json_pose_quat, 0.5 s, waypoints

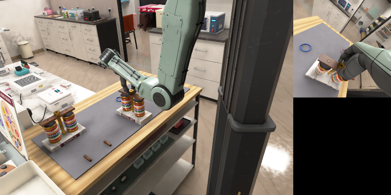R 344 -356 176, 0 0 -100, -61 -80 0, 20, tips 19 36 148, 31 77 149, 8 74 149, -13 52 68. Base. Camera 121 630 723, 12 -85 -51, -99 -10 -7
{"arm": {"position": [0.344, -0.356, 0.176], "rotation": [0.001, 0.947, -0.320, 0.000], "gripper": 0.020, "thumb": [0.019, 0.036, 0.148], "index": [0.031, 0.077, 0.149], "middle": [0.008, 0.074, 0.149], "ring": [-0.013, 0.052, 0.068]}, "base": [0.000, 0.000, 0.000]}

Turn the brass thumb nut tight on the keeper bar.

{"arm": {"position": [0.346, -0.359, 0.177], "rotation": [0.003, 1.000, -0.001, -0.001], "gripper": 0.025, "thumb": [0.019, 0.033, 0.148], "index": [0.031, 0.080, 0.149], "middle": [0.008, 0.078, 0.149]}}
